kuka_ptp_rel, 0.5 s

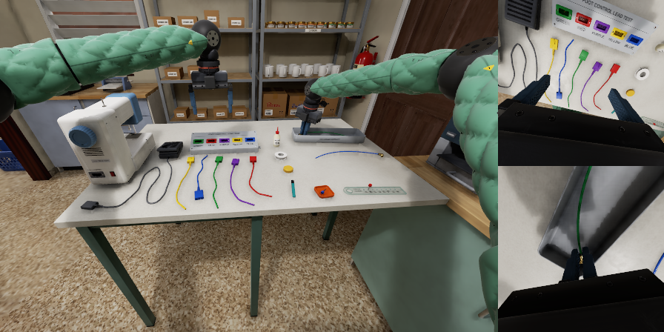R joints -64 145 42 65 125 -66 71, 1002 -427 862, 11 4 -99, -82 -57 -11, 8. L joints 108 22 -91 82 -75 98 -119, 847 -2 1044, 0 0 -100, 0 -100 0, 110. Torso joints 476. Camera 153 -17 1256, 83 -13 -55, -16 -99 0

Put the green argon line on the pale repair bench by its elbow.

R: PTP_REL {A1 4.72, A2 0.04, A3 0.82, A4 -0.68, A5 1.02, A6 -5.57, A7 -0.39}
R: GRIP(0.1)
L: PTP_REL {A1 -0.01, A2 -0.05, A3 -0.01, A4 -0.08, A5 0.00, A6 0.01, A7 -0.03}
